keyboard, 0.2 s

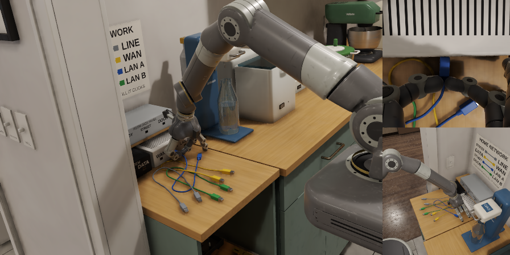R -104 640 1289, -19 95 26, 71 -5 70, 1, tips 0 -16 158, 30 98 175, 0 8 160, -30 99 175. Base. Camera 662, -4 38 92, 99 10 0

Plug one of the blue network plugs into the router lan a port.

> x1
